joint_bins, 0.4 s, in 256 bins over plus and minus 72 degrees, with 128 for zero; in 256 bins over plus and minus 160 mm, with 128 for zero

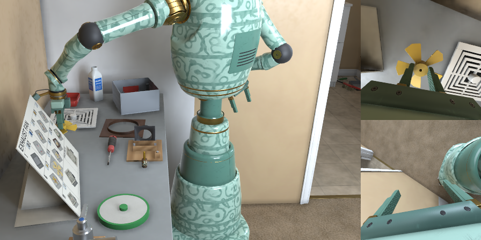R joints -49 1 -2 123 133 108 151, 12 -276 799, -29 -20 -93, -1 98 -21, 110. L joints 55 74 -94 74 106 -55 -115, 342 564 857, 1 0 -100, 77 -64 1, 35. Torso joints 449. Base. Camera -1052 1364 1579, 61 -67 -41, -73 -68 2

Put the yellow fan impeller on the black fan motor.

128 128 128 128 128 128 128 255 136 136 130 167 110 113 169 55 128 128 128 128
